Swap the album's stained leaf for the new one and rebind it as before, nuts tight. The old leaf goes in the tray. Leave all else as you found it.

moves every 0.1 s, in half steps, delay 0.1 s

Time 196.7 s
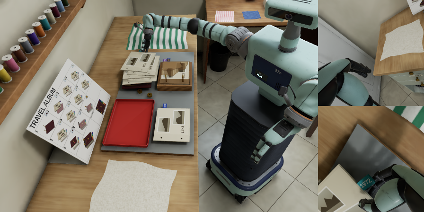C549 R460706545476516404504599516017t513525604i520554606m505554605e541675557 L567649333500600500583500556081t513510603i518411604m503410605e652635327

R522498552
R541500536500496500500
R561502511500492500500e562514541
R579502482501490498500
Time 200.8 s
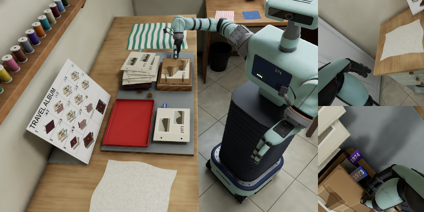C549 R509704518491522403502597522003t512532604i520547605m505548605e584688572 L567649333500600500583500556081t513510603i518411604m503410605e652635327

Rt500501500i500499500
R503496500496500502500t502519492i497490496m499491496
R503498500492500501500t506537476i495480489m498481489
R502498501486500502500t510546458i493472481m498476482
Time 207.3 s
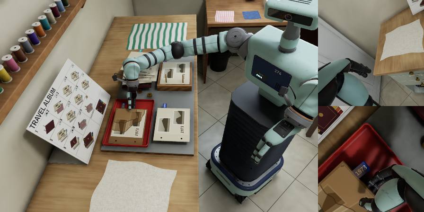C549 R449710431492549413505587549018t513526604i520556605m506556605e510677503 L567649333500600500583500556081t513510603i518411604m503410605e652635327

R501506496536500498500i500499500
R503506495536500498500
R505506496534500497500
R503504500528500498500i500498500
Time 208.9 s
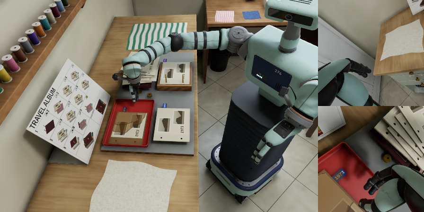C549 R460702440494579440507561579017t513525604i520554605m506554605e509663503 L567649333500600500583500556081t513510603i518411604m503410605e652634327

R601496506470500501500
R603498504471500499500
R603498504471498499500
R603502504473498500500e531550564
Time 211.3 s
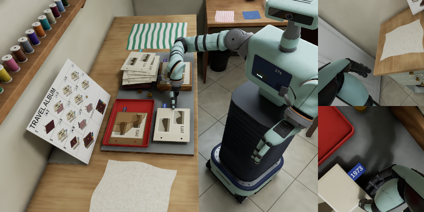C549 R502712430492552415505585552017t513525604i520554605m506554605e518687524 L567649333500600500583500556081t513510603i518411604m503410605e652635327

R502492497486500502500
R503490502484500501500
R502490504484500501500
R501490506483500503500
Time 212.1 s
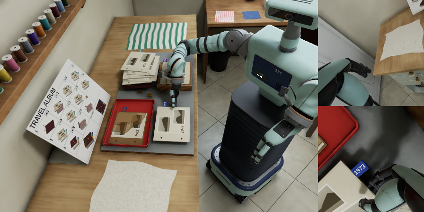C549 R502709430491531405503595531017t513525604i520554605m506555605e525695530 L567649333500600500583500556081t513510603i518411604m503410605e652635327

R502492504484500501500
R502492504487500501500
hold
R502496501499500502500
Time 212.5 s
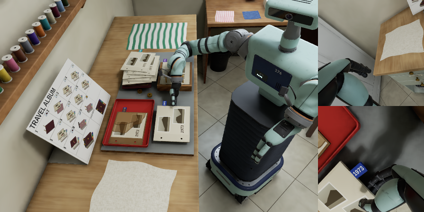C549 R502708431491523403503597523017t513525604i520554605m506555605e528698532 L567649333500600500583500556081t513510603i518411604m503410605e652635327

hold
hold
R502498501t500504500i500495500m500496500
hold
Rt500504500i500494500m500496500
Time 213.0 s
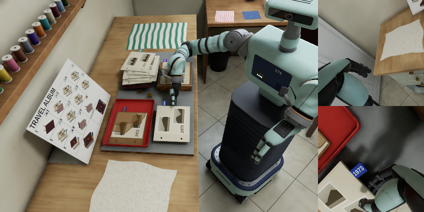C549 R502708431491523403502597523015t513526604i520554605m506554605e528698533 L567649333500600500583500556081t513510603i518411604m503410605e652635327

Rt500504500i500494500m500495500
Rt500504500i500494499
Rt500504500i499493499m500495500
Rt500504500m500495500
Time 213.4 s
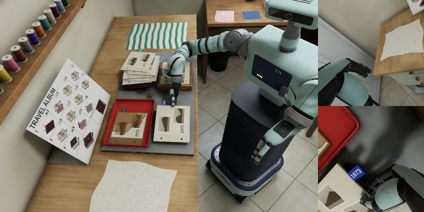C549 R502708431491523403502597523004t513531604i521547606m506548605e528699533 L567649333500600500583500556081t513510603i518411604m503410605e652635327

Rt500499500i499500500m500495500
Rt501511496i498495498m499496498
Rt504532482i496484492m498487491
Rt508545465i494476485m497479484
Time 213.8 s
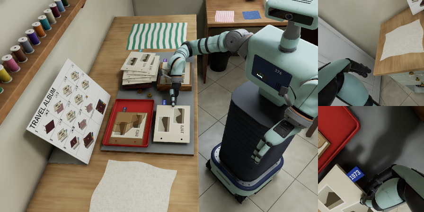C549 R502708431491523403502597523001t513531605i520545605m506544606e528699533 L567649333500600500583500556081t513510603i518411604m503410605e652635327

Rt510546459i493473482m497477481
R502494501497500500500t510545461m497476482
R502488501493500500500
R502478504487500501500
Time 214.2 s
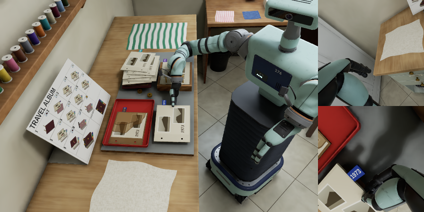C549 R502707431491522403502598521000t514534603i520544605m505544604e529699533 L567649333500600500583500556081t513510603i518411604m503410605e652635327

R504466505480500503500
R502454504476500503500
R502444501477500501500
R503446500482500502500
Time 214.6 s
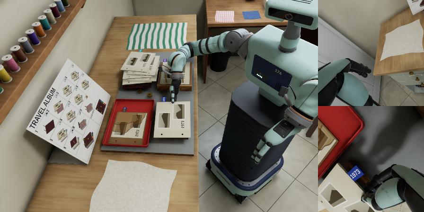C549 R502700431491509401501600509000t514534603i520544605m505543604e531701534 L567649333500600500583500556081t513510603i518411604m503410605e652635327

R502458501486500502500
R502474501492500501500
hold
hold
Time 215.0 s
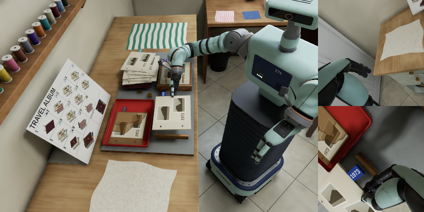C549 R502691431490499400500600499000t514534604i520544605m505543604e531702534 L567649333500600500583500556081t513510603i518411604m503410605e652635327

hold
R503496520
R504496542
R507498569499500502500e541504549
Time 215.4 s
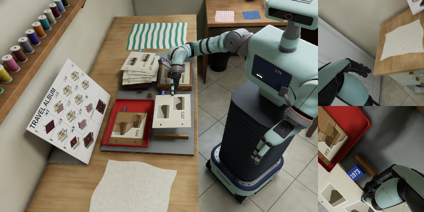C549 R502691434490499400500600499000t514534604i520544605m505543604e532702536 L567649333500600500583500556081t513510603i518411604m503410605e652635327

R510498590499502502500e558506560
R510498600499502502500e567500565
R509498602t508545460m498478483e572498561
R509498602500500503500e573498552
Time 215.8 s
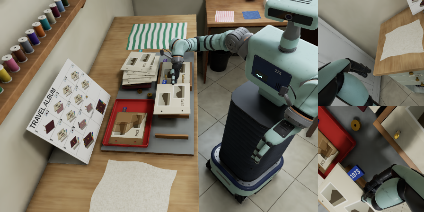C549 R504691457489499401499600499000t514534603i520544605m505543604e549702552 L567649333500600500583500556081t513510603i518411604m503410605e652635327

R510498603500502503500e575498546
R510498603e574496540
R509498602500500503500e571492535
R509498602e567490530
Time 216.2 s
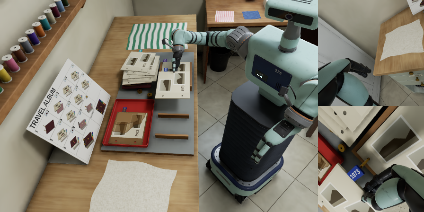C549 R506691480488499401496600500000t513534603i520544605m505543604e566701562 L567649333500600500583500556081t513510603i518411604m503410605e652635327

R510500603500502500500e565488526
R510502603500502500500e560484523
R510504603e555482519
R511506599t508545461e549478517
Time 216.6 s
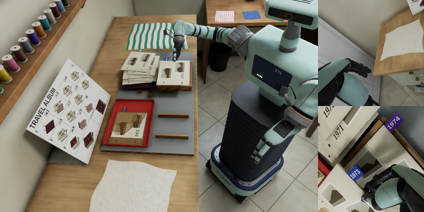C549 R508692503487499401496600500000t513534603i520544605m505543604e580697567 L567649333500600500583500556081t513510603i518411604m503410605e652635327

R511506591e541478514
R509508567
R506510541
R503506520
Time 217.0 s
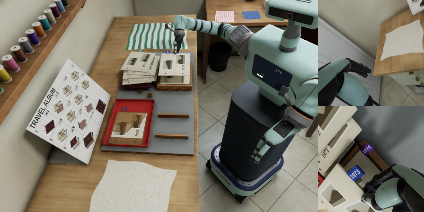C549 R509695518487499401496600500000t513534603i520544605m505543604e587694570 L567649333500600500583500556081t513510603i518411604m503410605e652635327

hold
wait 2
R503496500
R504496498
hold
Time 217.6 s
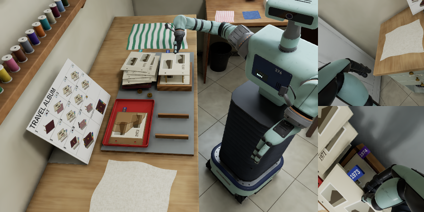C549 R509695519487499401496600500000t513534603i520544605m505543604e587694570 L567649333500600500583500556081t513510603i518411604m503410605e652635327

hold
hold
R503502500
R501510498
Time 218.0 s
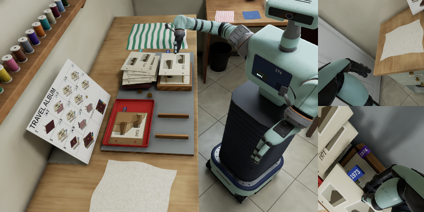C549 R509696519487499401496600500000t513534603i520544605m505543604e587694570 L567649333500600500583500556081t513510603i518411604m503410605e652635327

R503514500
R502514501
R502522501
R503528500t507545462
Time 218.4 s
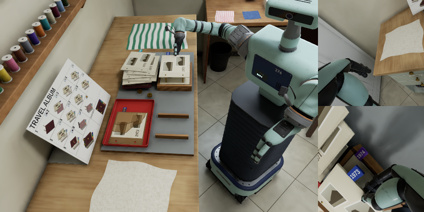C549 R509699519487499401496600500000t513534603i520544605m505543604e588695569 L567649333500600500583500556081t513510603i518411604m503410605e652635327

R503522500503500500500
R503512500504500501500
R503504500507502500500
R503498500507502500500
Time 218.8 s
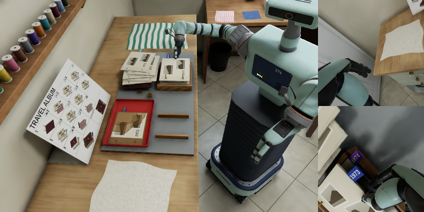C549 R509704518487502401496600502000t513534603i520544605m505543604e589696569 L567649333500600500583500556081t513510603i518411604m503410605e652635327

R503496500506500499500
R503496500506500499500
R503494500507500500500
R503494500507500500500
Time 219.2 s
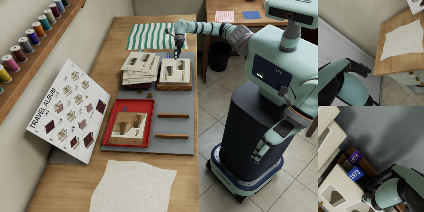C549 R509704518487508401497600509000t513534603i520544605m505543604e588694570 L567649333500600500583500556081t513510603i518411604m503410605e652635327

R503496500506500499500
R503496500504500498500
R503496500503500500500
hold
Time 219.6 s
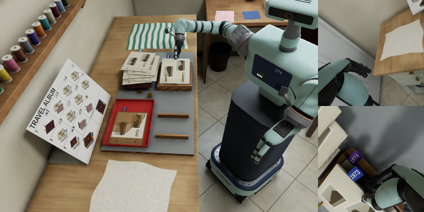C549 R509704518487512402498599512000t513534603i520544605m505543604e588692570 L567649333500600500583500556081t513510603i518411604m503410605e652635327

hold
Rt502527486i496485493m499488493
R503496500500500500500t499500500i500499500m500499500
R503496500503500500500t500499500i500501500m500501500
Rt500499500i500502500m500502500
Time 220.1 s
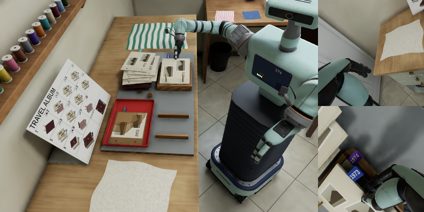C549 R509704518487512402498599513000t513532604i520544606m505544605e588691571 L567649333500600500583500556081t513510603i518411604m503410605e652635327

R503496500504500498500t500500499i500502499m500502499
R503494500507500497500t500499499i500502499m500502499
R502494501507498497500t500493500i500508500m500509501
R502494501507498497500i500509500m500510501
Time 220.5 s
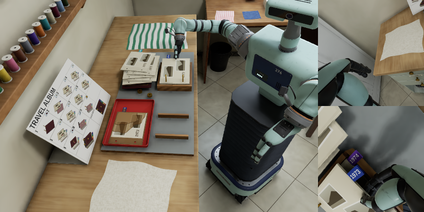C549 R509704518487516402499599516003t513531604i520547605m505546604e587690571 L567649333500600500583500556081t513510603i518411604m503410605e652635327

R502492501508498496500t500495501i500506501m500510501
R502492501508498496500i500502500m500507500
R494494501507498497500i500499500m500504500
R486494502506500499500m500502501
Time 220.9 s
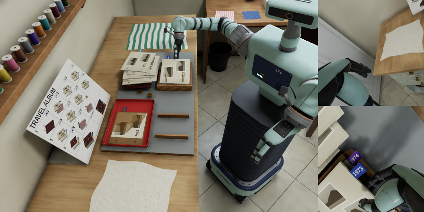C549 R509703519489522403502598522019t513524604i520555606m505557605e585686572 L567649333500600500583500556081t513510603i518411604m503410605e652635327

R477496505503500500500
R468498507m500497501
R469498512m500496500
R476500517499500502500m500496499
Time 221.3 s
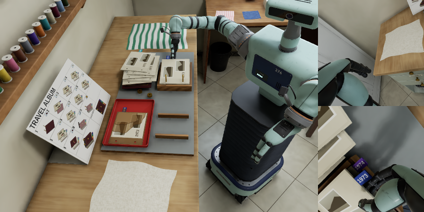C549 R504703520490524404503597524019t513524604i520554605m505558606e580684572 L567649333500600500583500556081t513510603i518411604m503410605e652635327

R488508521496500502500i499499500
R497516525494502501500m500499500e502514497
R501522526494502501500e510518497
R505522528494500501500e507514497
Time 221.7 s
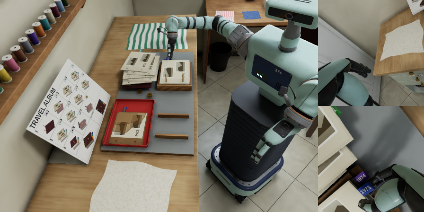C549 R500706524490522403502598522017t513524605i520554605m505554605e578684572 L567649333500600500583500556081t513510603i518411604m503410605e652635327

R504512542i500499500e509500501
R500500556
R475494563502504501500i501500500
R445492564500508500500
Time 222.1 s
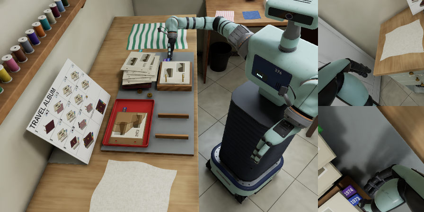C549 R500709534490519402502598519017t513524605i519553605m505554605e579684572 L567649333500600500583500556081t513510603i518411604m503410605e652635327

R430492561500510500500
R426492560500512500500
R424492562499512502500
R427492558499512502500
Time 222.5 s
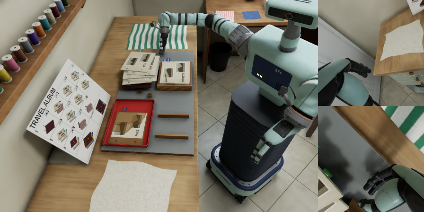C549 R485708548484518403503598518017t513524605i520553605m505554605e566678570 L567649333500600500583500556081t513510603i518411604m503410605e652635327

R433492543502510501500
R437494527502508501500
R445492512502506501500
R456490496
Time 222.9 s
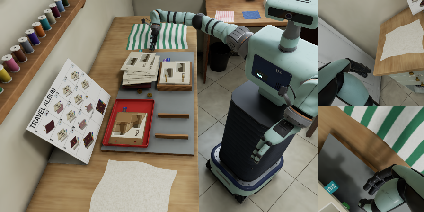C549 R468708558477516404504599516017t513524605i520553605m505554605e540672557 L567649333500600500583500556081t513510603i518411604m503410605e652635327

R474492489
R490494493
hold
hold
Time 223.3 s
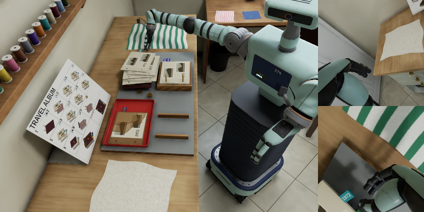C549 R463707557476517404504599517017t513524605i520553605m505554605e534671551 L567649333500600500583500556081t513510603i518411604m503410605e652635327

hold
hold
hold
R503494495
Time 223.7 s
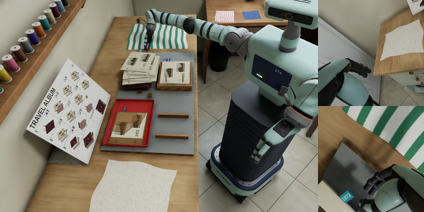C549 R463707557476517404504598517017t513524605i520553605m505554605e534671551 L567649333500600500583500556081t513510603i518411604m503410605e652635327

hold
hold
hold
hold
R500498490
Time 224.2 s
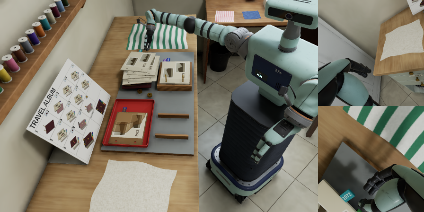C549 R463707557476517404504598517017t513524605i520553605m505554605e535672552 L567649333500600500583500556081t513510603i518411604m503410605e652635327

R498498479
R498498472
R497496466500502500500
R497494463
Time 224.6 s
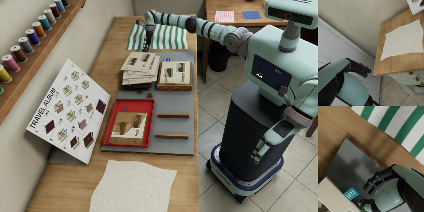C549 R462707553476518404504598517017t513524605i520553605m505554605e538673555 L567649333500600500583500556081t513510603i518411604m503410605e652635327

R495494462
R493494465
R495494472e501514498
R500496483
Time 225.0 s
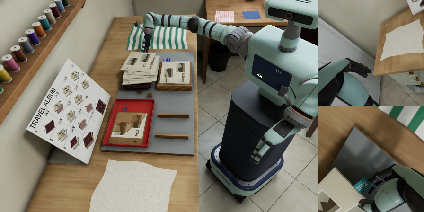C549 R460707544476518405504598517017t513524605i520553605m505554605e541675557 L567649333500600500583500556081t513510603i518411604m503410605e652635327

hold
hold
hold
hold
hold
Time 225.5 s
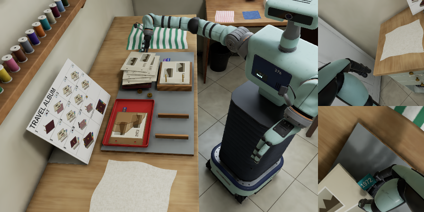C549 R460707543475518405504598517017t513524605i520553605m505554605e541676557 L567649333500600500583500556081t513510603i518411604m503410605e652635327

R504496501
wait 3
Rt500505500i500495500m500495500
hold
Rt500505500i500494500m500494500
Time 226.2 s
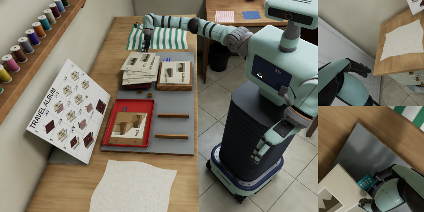C549 R460707543475518405504598517012t513526605i520551606m505552606e541676557 L567649333500600500583500556081t513510603i518411604m503410605e652635327

Rt500505500i500494500m500494500
Rt500505500i500494500m500494500
Rt500505500i499494500m500494500
R503490500497500500500t500501499i499498499m500499499
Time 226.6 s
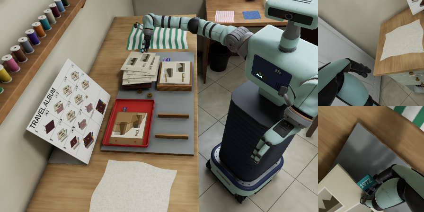C549 R460707543475518405504598517002t513531605i521545606m505545606e541676557 L567649333500600500583500556081t513510603i518411604m503410605e652635327

R503480500492500501500t502522489i496488494m499490493
R503464500485500504500t506540473i494480488m498481486
R504444498481500506500t510548458i493475482m497477482
R504440498481500506500m498477483
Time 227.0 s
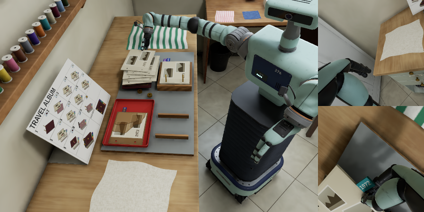C549 R459699543475507403502600507000t513533604i520542605m505543604e541674557 L567649333500600500583500556081t513510603i518411604m503410605e652635327

R504452501484500506500t510547459i492474483
R506468499488500504500
R504484498
hold
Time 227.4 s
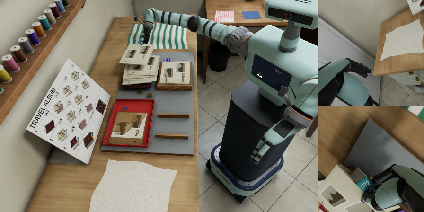C549 R460692543475499403500600499000t513534604i520543605m505543604e541673557 L567649333500600500583500556081t513510603i518411604m503410605e652635327

hold
hold
R519496491500498500500
R533496482500496500500
R551498473500494500500
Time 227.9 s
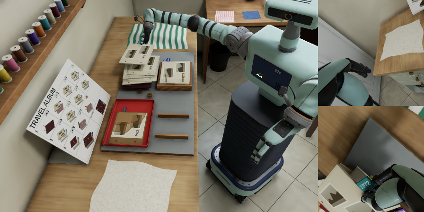C549 R462692541476499403500600499000t513534604i520543605m505543604e545674560 L567649333500600500583500556081t513510603i518411604m503410605e652635327

R568496463499494502500e569538537
R579496458500492503500e571546531
R583496456500492503500e568538526
R582496453500492500500e565532519
